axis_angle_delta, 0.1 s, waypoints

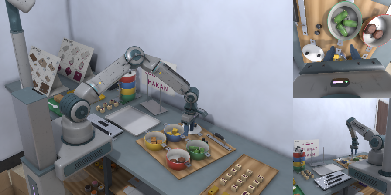R 562 -306 120, 0 0 -100, -99 -12 0, 49. Base. Camera -634 -1107 1091, 64 60 -47, 69 -73 1

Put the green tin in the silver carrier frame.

position: 4.0 -6.1 -0.4; rotation: 0.01 -0.01 -1.00 14.9
base: 0.0 0.0 0.0
